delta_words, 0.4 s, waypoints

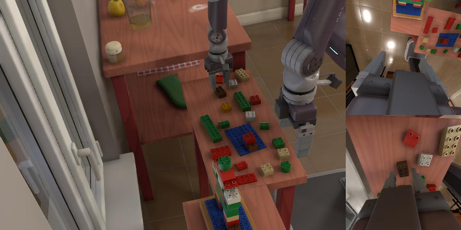R 66 949 1244, 0 100 0, 93 0 37, 45. L 203 699 687, 0 100 0, -15 0 99, 94. Base. Camera 1759, -8 65 75, 99 12 0

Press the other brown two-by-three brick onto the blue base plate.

R down 6 tipaway 0 L right 1 down 1 near 1 B500500500
